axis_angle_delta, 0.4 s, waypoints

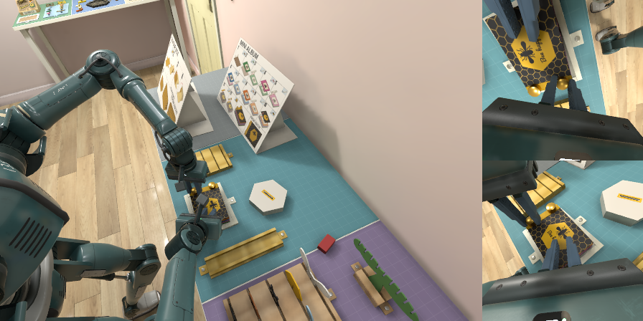R 461 -20 50, 39 66 -64, 86 -50 0, 15. L 443 78 49, 0 -1 -100, -83 56 0, 22. Base. Camera 441 -426 711, 21 63 -75, 92 -39 -7

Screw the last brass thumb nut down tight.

right position: 0.0 -0.1 -0.5; rotation: -0.84 0.53 -0.10 1.3
left position: 0.1 0.0 -0.1; rotation: 0.00 -0.02 -1.00 19.3; gripper: 1.6
base: 0.0 0.0 0.0
